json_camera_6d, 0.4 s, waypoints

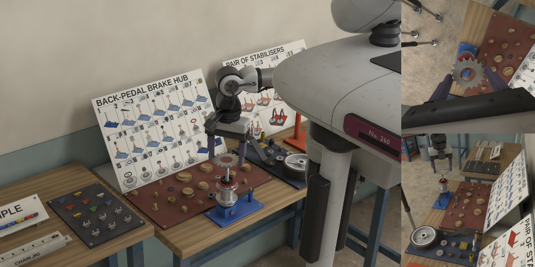R 70 65 1516, -1 88 47, -93 -18 32, 75. Camera 948, 1 -88 -47
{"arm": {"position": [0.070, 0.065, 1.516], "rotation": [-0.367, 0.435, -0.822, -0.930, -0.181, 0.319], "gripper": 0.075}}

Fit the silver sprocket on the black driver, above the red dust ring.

{"arm": {"position": [0.073, 0.111, 1.534], "rotation": [-0.368, 0.429, -0.825, -0.930, -0.179, 0.321], "gripper": 0.069}}
